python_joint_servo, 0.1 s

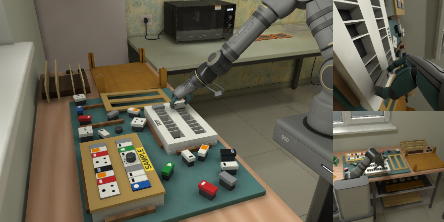R joints 91 36 47 120 -141 15 67, 386 -353 870, -4 -53 -85, 100 -3 -3, 24, tips 13 13 105, 18 62 105, 5 38 52. Torso joints 537. Base. Camera 755 488 1321, -32 -83 -46, -93 36 0
arm.servo_j([1.588, 0.635, 0.817, 2.086, -2.459, 0.257, 1.177])
arm.gripper.move(0.024)
arm.move_thumb(0.013, 0.013, 0.105)
arm.move_index(0.018, 0.062, 0.105)
arm.move_middle(0.005, 0.038, 0.052)
torso.move(0.537)
base.move(0.000, 0.000, 0.000)

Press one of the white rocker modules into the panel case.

arm.servo_j([1.571, 0.658, 0.794, 2.080, -2.457, 0.250, 1.163])
arm.gripper.move(0.009)
arm.move_thumb(0.015, 0.044, 0.095)
arm.move_index(0.017, 0.032, 0.094)
torso.move(0.536)
